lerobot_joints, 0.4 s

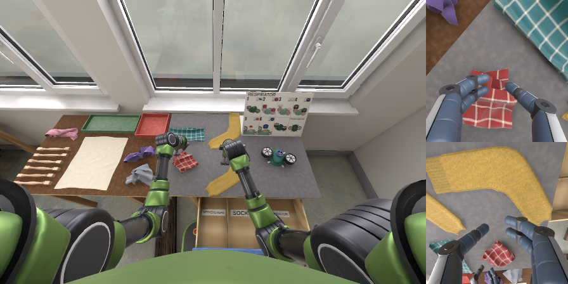R joints -22 -3 112 -11 -70 -152, 485 -61 882, 1 14 -99, -100 6 0, 27, tips 0 -22 146, 12 21 147, -12 21 147. L joints 1 6 93 25 -69 121, 569 204 819, 11 14 -98, 63 -78 -5, 27, tips 0 23 145, 12 -21 147, -12 -21 146. Torso joints 659. Base. Head 0 57. Camera 103 1 1651, 54 0 -84, 0 -100 0
{"right_j1.pos": -21.9, "right_j2.pos": -2.5, "right_j3.pos": 112.2, "right_j4.pos": -10.8, "right_j5.pos": -70.3, "right_j6.pos": -151.9, "right_grip.pos": 21, "right_thumb_x.pos": 0.0, "right_thumb_y.pos": -22.3, "right_thumb_z.pos": 145.8, "right_index_x.pos": 11.5, "right_index_y.pos": 21.2, "right_index_z.pos": 146.5, "right_middle_x.pos": -11.5, "right_middle_y.pos": 21.5, "right_middle_z.pos": 146.9, "left_j1.pos": 0.8, "left_j2.pos": 5.6, "left_j3.pos": 92.5, "left_j4.pos": 25.2, "left_j5.pos": -68.6, "left_j6.pos": 121.0, "left_grip.pos": 21, "left_thumb_x.pos": 0.0, "left_thumb_y.pos": 22.6, "left_thumb_z.pos": 145.5, "left_index_x.pos": 11.5, "left_index_y.pos": -21.5, "left_index_z.pos": 146.6, "left_middle_x.pos": -11.5, "left_middle_y.pos": -21.4, "left_middle_z.pos": 146.5, "t1.pos": 658.6, "forward.pos": 0.0, "left.pos": 0.0, "turn_left.pos": 0.0, "pan.pos": 0.1, "tilt.pos": 57.2}

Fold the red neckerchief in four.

{"right_j1.pos": -21.9, "right_j2.pos": -2.5, "right_j3.pos": 112.2, "right_j4.pos": -10.8, "right_j5.pos": -70.3, "right_j6.pos": -151.9, "right_grip.pos": 21, "right_thumb_x.pos": 0.0, "right_thumb_y.pos": -23.0, "right_thumb_z.pos": 145.4, "right_index_x.pos": 11.5, "right_index_y.pos": 21.3, "right_index_z.pos": 146.5, "right_middle_x.pos": -11.5, "right_middle_y.pos": 22.0, "right_middle_z.pos": 146.3, "left_j1.pos": 0.2, "left_j2.pos": 5.1, "left_j3.pos": 92.2, "left_j4.pos": 25.9, "left_j5.pos": -68.7, "left_j6.pos": 114.4, "left_grip.pos": 21, "left_thumb_x.pos": 0.0, "left_thumb_y.pos": 22.5, "left_thumb_z.pos": 145.5, "left_index_x.pos": 11.5, "left_index_y.pos": -21.6, "left_index_z.pos": 146.5, "left_middle_x.pos": -11.5, "left_middle_y.pos": -21.5, "left_middle_z.pos": 146.4, "t1.pos": 658.6, "forward.pos": 0.0, "left.pos": -0.1, "turn_left.pos": 0.0, "pan.pos": 0.1, "tilt.pos": 57.2}
